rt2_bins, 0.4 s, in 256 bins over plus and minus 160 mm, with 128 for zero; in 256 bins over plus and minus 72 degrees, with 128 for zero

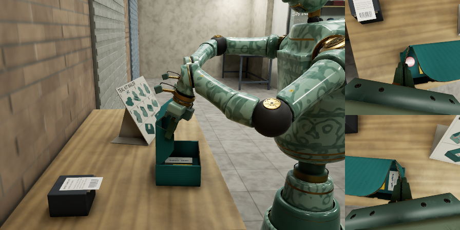R 551 -66 192, 35 11 -93, 32 -95 1, 2. L 548 186 194, 34 -11 -94, -32 -95 0, 2. Base. Camera 480 1111 525, 6 -96 -27, -100 -6 0

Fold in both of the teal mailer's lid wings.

0 109 140 118 134 108 95 254 109 117 117 122 108 161 255 128 128 128
